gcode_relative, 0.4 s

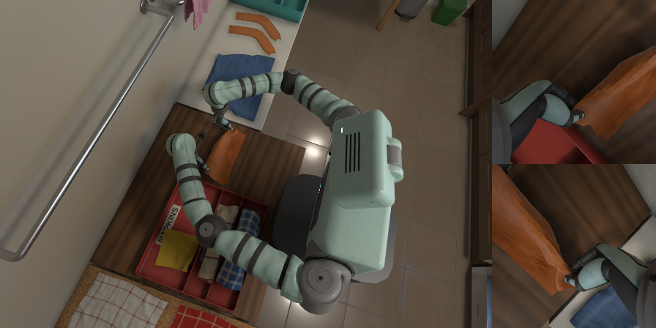R 469 -244 44, -72 0 -70, 70 0 -72, 0, tips 13 33 103, 18 41 105, 3 43 106. L 497 -48 41, -75 0 -66, -66 0 75, 0, tips 14 -32 104, 18 -42 105, 4 -41 104. Base. Camera 315 278 1024, 4 -38 -92, -95 -31 8

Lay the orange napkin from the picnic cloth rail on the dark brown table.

T1 G91 G1 X11.1 Y-0.8 Z-11.0 A0.0 B0.9 C0.0 S0.3
T2 G91 G1 X8.2 Y-0.9 Z-7.9 A-0.1 B1.4 C-0.2 S0.4
